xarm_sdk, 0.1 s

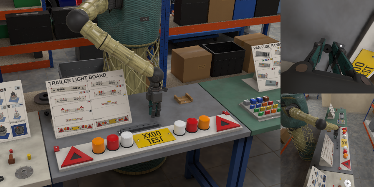R 704 -138 50, 0 0 -100, 100 -1 0, 23. Base. Camera 2150 -791 1058, -81 32 -49, 36 93 1
arm.set_servo_cartesian([704.1, -138.2, 50.1, 179.8, -0.1, 89.3])
arm.set_gripper_position(173)
base.move(0.0, 0.0, 0.0)

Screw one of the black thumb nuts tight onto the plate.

arm.set_servo_cartesian([743.0, -137.3, 74.1, 179.8, -0.1, 89.2])
arm.set_gripper_position(95)
